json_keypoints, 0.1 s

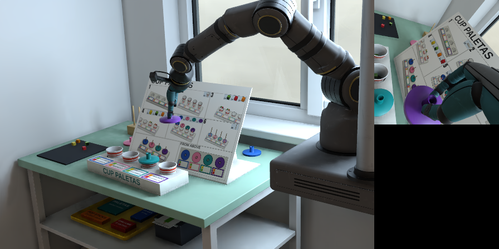R 575 88 209, 15 13 -98, 65 -76 0, 3, tips 13 28 104, 13 52 105, 5 37 56. Base. Camera -470 1235 640, 62 -73 -29, -77 -64 -6
{"arm": {"points": [556.7, 72.3, 326.7, 567.3, 97.1, 209.2, 582.5, 79.4, 209.1], "thumb": [13.4, 28.3, 104.4], "index": [13.5, 51.9, 105.0], "middle": [4.9, 36.6, 56.5]}, "base": [0.0, 0.0, 0.000]}

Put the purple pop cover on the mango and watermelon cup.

{"arm": {"points": [545.3, 104.8, 273.1, 558.8, 128.0, 155.7, 570.8, 112.0, 155.6], "thumb": [12.8, 32.4, 103.4], "index": [13.3, 47.5, 103.6], "middle": [4.9, 36.5, 56.8]}, "base": [0.0, -0.1, 0.000]}
